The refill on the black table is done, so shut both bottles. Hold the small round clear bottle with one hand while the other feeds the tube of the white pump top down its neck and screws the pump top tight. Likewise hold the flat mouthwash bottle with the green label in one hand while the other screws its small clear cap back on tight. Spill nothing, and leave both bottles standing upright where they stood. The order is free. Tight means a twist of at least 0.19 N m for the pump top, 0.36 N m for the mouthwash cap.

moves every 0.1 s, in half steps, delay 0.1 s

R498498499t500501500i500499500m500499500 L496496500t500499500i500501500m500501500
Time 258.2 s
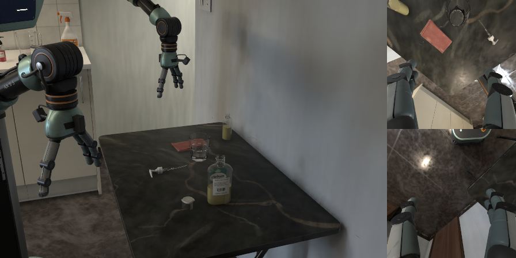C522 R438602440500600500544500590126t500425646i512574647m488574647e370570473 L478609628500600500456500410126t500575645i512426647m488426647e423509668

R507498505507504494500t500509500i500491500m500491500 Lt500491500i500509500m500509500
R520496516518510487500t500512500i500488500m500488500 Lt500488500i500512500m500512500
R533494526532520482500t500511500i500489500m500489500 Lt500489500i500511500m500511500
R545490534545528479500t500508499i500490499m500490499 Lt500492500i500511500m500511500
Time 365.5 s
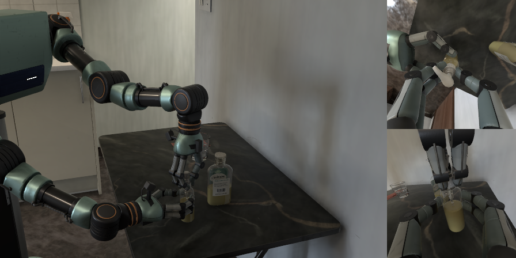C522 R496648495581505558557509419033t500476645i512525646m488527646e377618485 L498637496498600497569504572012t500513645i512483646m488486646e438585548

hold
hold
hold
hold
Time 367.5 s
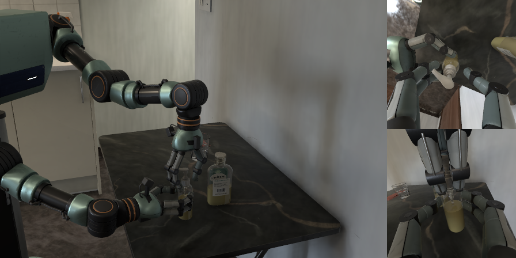C522 R494644492581507558558508419033t500476645i512525646m488527646e374620485 L497633493496600494577507563046t500532646i512469647m488469647e437583547

R482448474496498500500 L483450476491530501500
R482450474495500502500 L483450476489532500500
R484448475495500502500 L483450478489530502500
R481448476496500500500 L481450478489530502500
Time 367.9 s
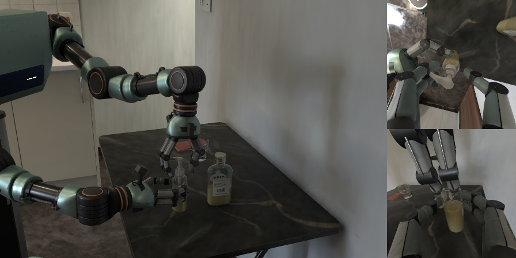C522 R491633486580510559558506419033t500476645i512525646m488527646e370622483 L493622488493599488589512544046t500532646i512469647m488469647e438580545

R482448474496498500500 L481450478487530499500
R482448474495498502500 L481448478487530499500
R482446474495498502500 L483448478487530499500
R482448474495500502500 L483450478487530499500
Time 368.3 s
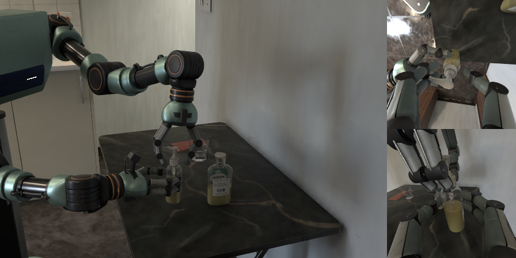C522 R487622480580514559559504419033t500476645i512525646m488527646e368622479 L490611482489598481597515520046t500532646i512469647m488469647e438575544

R484448475496500500500 L483450478488530498500
R484448475494500500500 L481450478486530497500
R482448474494498500500 L481450478486530497500
R482448474495498502500 L483450478486528497500
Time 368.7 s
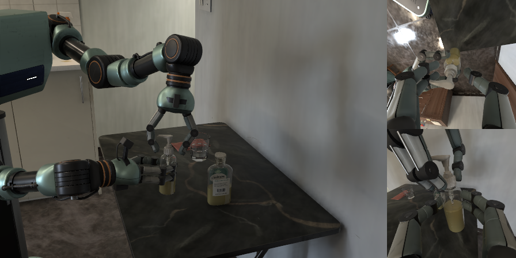C522 R484613475580516558559502419033t500476645i512525646m488527646e368622475 L487602477486596476599515500046t500532646i512469647m488469647e438571542

R483448476495498502500 L483450478486528497500
R483448476495500502500 L482450480486528497500
R484446475496500500500 L482450480485528494500
R481448476496498500500 L482450480485528494500
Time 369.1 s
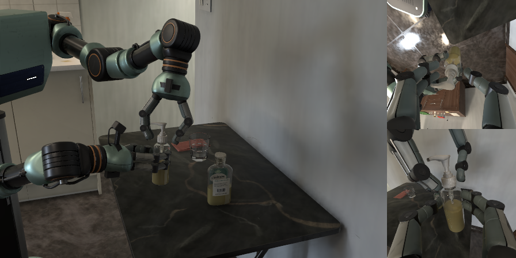C522 R481603469579520558559500420033t500476645i512525646m488527646e368620469 L483592472482594470597511479046t500532646i512469647m488469647e439565541

R481448476495498502500 L481450478485528494500
R481448476495500502500 L483450478485528494500
R482448474493500502500 L483450478485528494500
R484450475 L482450480485528494500
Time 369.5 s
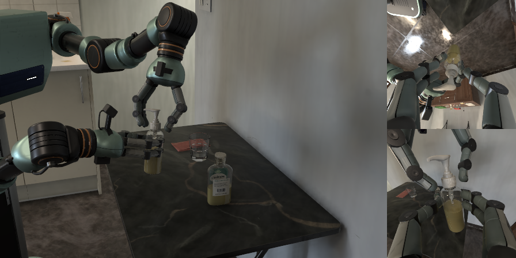C522 R478593463578523558560498420033t500476645i512525646m488527646e369617461 L480582467480591464591504459046t500532646i512469647m488469647e439558540

R484446475496498500500 L482448480483528494500
R484456479495500502500 L484456485485522494500
R490476492 L491478496493510497500
R497492501
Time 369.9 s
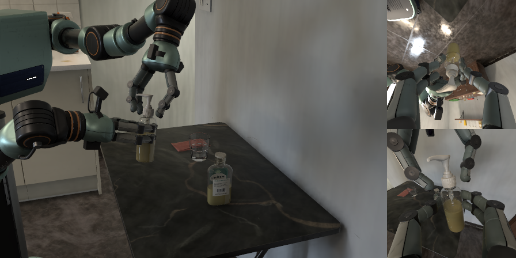C522 R474583458578526557560495420033t500476645i512525646m488527646e369612454 L477573462476588459582495442046t500532646i512469647m488469647e439550540

hold
hold
hold
hold
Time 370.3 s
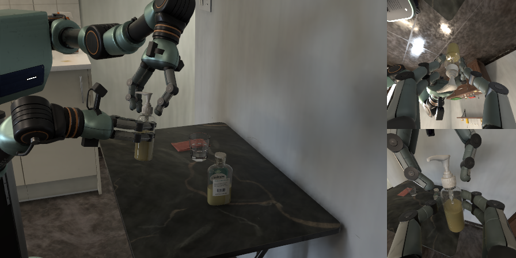C522 R474582458578527557560495420033t500476645i512525646m488527646e370612454 L477572462476588458581495441046t500532646i512469647m488469647e439549540

R499498504
hold
hold
hold
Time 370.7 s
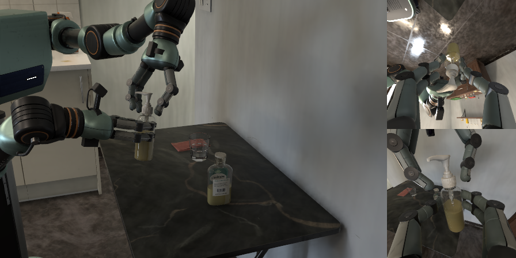C522 R474582458578526557560495420033t500476645i512525646m488527646e370612454 L477572462476588458581495442046t500532646i512469647m488469647e439549540

Lt500498500i500502500m500502500
Lt500495500i500506500m500505500
Lt500495500
Lt500495500i500506500m500505500
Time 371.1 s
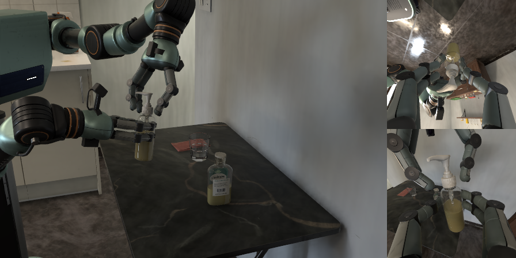C522 R474583458578526557560495420033t500476645i512525646m488527646e370612454 L477572462476588458581495442042t500530646i512471647m488471647e439549540

Lt500495500i500506500m500505500
Lt500495500i500506500m500505500
Lt500495500i500506500m500505500
Lt500495500i500506500m500505500
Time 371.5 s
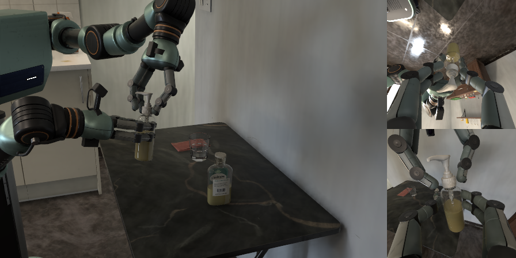C522 R474583458578526557560495420033t500476645i512525646m488527646e370612454 L477572462476588458581495442029t500524646i512478647m488477647e439549540

Lt500495500i500506500m500505500
Lt500499500i500506500m500505500
Lt500501500i500506500m500505500
Li500506500m500505500
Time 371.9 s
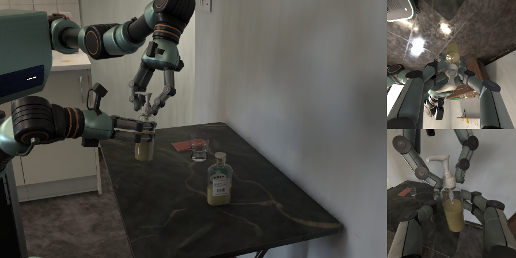C522 R474583458578526557560495420033t500476645i512525646m488527646e370612454 L477572462476588458581495442019t500520646i512485647m488482647e439549540

Li500501499m500505500
Lm500505500
Lm500505500
Lt500491497i500509497m500505498
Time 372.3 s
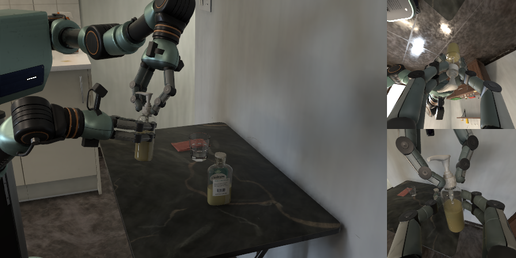C522 R474583458578526557560495420033t500476645i512525646m488527646e370612454 L477572462476588458581495442018t500522646i512487647m488487647e439549540

Lt500482493i500515495m500511495
Lm500511494
Lt500481492i500515494m500513494
Lt500480492i500516493m500513494
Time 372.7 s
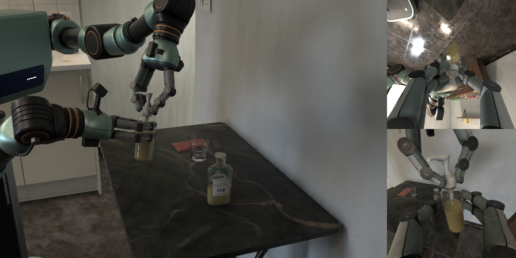C522 R474583458578526557560495420033t500476645i512525646m488528646e370612454 L477572462476588459581495442014t500520645i512489647m488489646e439549540

hold
Lt500480491i500517492m500514493
Lt500479491
Lt500478490i500518492m500515493
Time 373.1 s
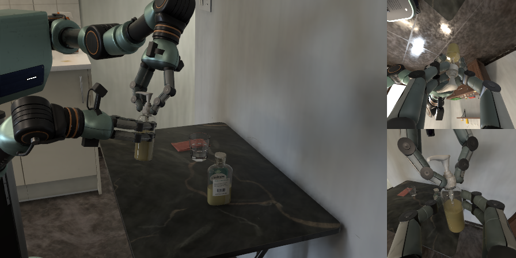C522 R474582458578526557560495420033t500476645i512525646m488528646e370612454 L477572462476588459581495442013t500519645i512489646m488489646e439549540

hold
Rt500527488i500478493 Lt500477490i500519492m500516493
Rt500519492i500485495m500486496
Rt500501499i500500499m500499500 Lt500476489i500520491
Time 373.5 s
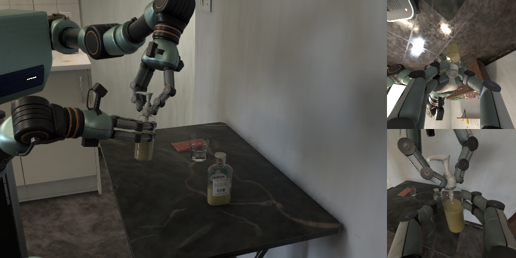C522 R474582458578526557560495420033t500476645i512525646m488528646e370612454 L477572462476588459581495442013t500519645i512489646m488489646e439549540

Rt500486501i500512501m500510501 Lm500517492
Rt500484501i500514501m500511501
Rt500484500i500513500m500512500 Lt500475488i500521490m500518491
Rt500493500i500506500m500505500
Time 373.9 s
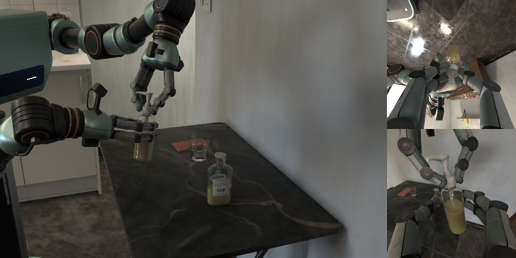C522 R474582458578526557560495420051t500466646i512534647m488535647e370612454 L477572462476588459581495442013t500519645i512489647m488489646e439549540

Rt500498500 Li500522490m500519491
R497498503t500501500m500499500 Lt500474487
R485494494
R472488483i500499500
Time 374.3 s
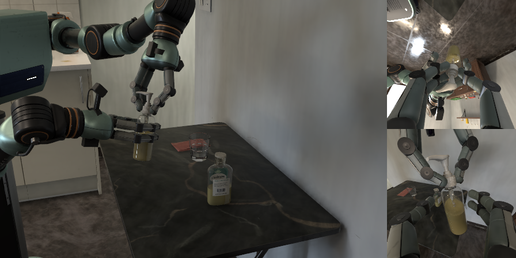C522 R474583458578526557560495420064t500459646i512540647m488540647e370612454 L477572462476588458581495442013t500519645i512489647m488489646e439549540

R461484474
R454482469 L497498507
R459486473 L516506521501492498500
R467488479 L540514537501482498500
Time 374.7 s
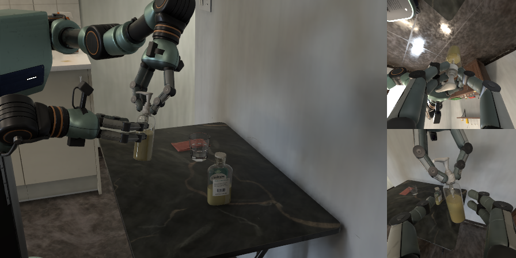C522 R467580453578526557560495420063t500460645i512539647m488539647e363611447 L477572462476588458581495442012t500518645i512489647m488489646e439550540

R484492492 L560522555501472498500
L571526566501466498500
L575528574501462498500
L573526577500460500500
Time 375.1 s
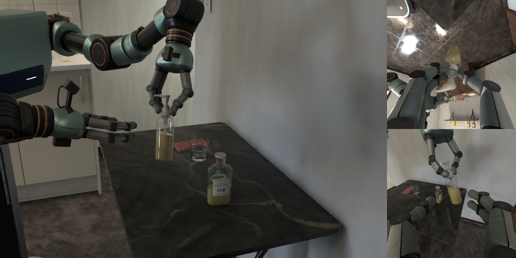C522 R463579449578527557560495420063t500460645i512539647m488539647e359610443 L488576471485588456590494457012t500518645i512489647m488489646e443559544

L569524578500462500500
L565524581500462500500
L561526586499462502500
L559526587499462504500
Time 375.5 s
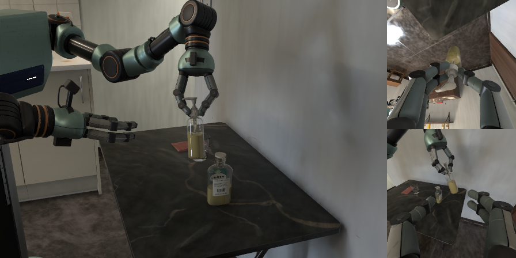C522 R463579449578526557560495420063t500460645i512539647m488539647e359610443 L506583489499588453599494487012t500518645i512489647m488489646e448572555

L554524589499462504500
R497498501 L550524592498462506500
L545524594500464506500
L544524598500464506500
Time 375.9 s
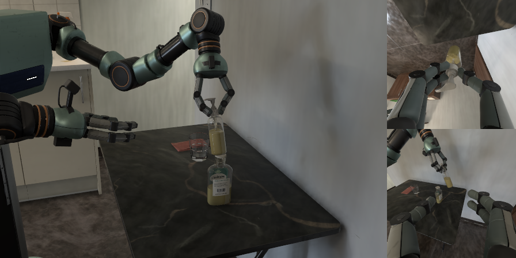C522 R463579450578526557560495420063t500460645i512539647m488539647e359610443 L516588504508588453599497511012t500518645i512489647m488489646e451579563

L539524600499464508500
L535524603499464508500
L530524599499466508500
L527526602501466509500
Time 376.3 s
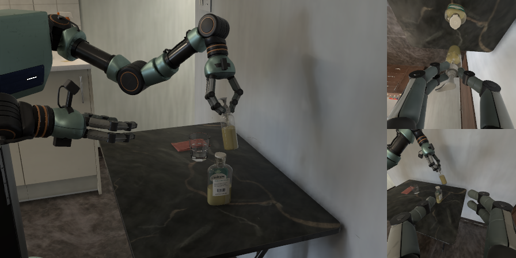C522 R463579450578526557560495420063t500460645i512539647m488539647e359610443 L525593525515588456593503536012t500518645i512489647m488489646e454585576

L523528603500466511500
L517526601500466511500
L516528605502466511500
L512528603502468511500
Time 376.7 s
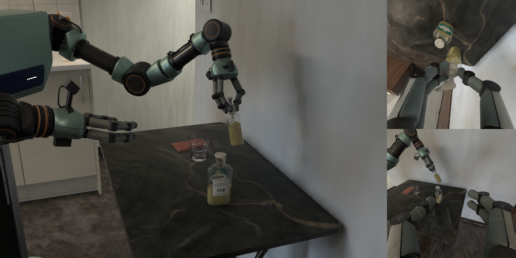C522 R463579450578526557560495420063t500460645i512539647m488539647e359610443 L530600546519590460581509558012t500518645i512489647m488489646e455589590

L510530602502470511500
L507530604505468510500
L506530603505468510500
L505530605505470510500
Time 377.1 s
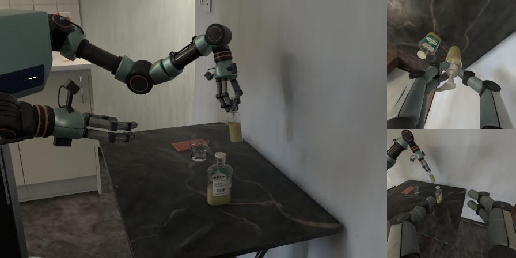C522 R463579450578527557560495420063t500460645i512539647m488539647e359610443 L533606567520592466565514574012t500518645i512489647m488489646e454591604

L502532601505472510500
L500532601505470510500
R497498501 L499534603505470508500
L500534601505470508500
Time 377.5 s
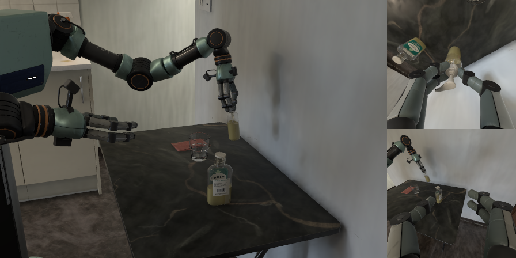C522 R463579450578527557560495420063t500460645i512539647m488539647e359610443 L534613588519594473546515587012t500518645i512489647m488489646e452591617

L498534600507470509500
L497534602508470507500
L498534600509472505500
L499536598507472505500
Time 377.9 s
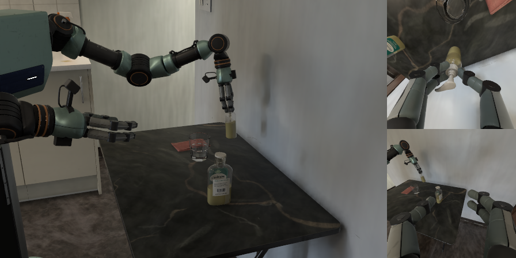C522 R463579450578527557560495420063t500460645i512539647m488539647e359610443 L535621610518597481526514596012t500518645i512489647m488489646e449590628

L501536599507470503500
L503536600508470501500
L504536602508470501500
L505534598508470501500
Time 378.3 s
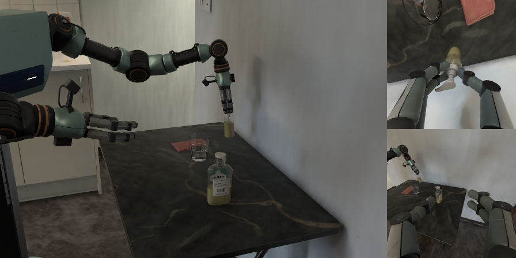C522 R463579450578527557560495420063t500460645i512539647m488539647e359610443 L536629631518598490505509599012t500518644i512489647m488489646e447588634

L507534595509472499500
L507534588508474497500
L504528572506478496500
L503522553506484496500
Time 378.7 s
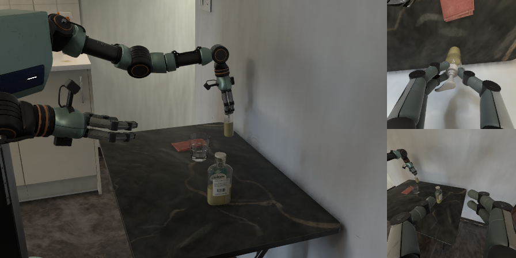C522 R463579450578527557560495420063t500460645i512539647m488539647e359610443 L538637651519598499485504599012t500518644i512489647m488489646e448584636

L503518531505490498500
L501520515503494499500
L499512504
hold
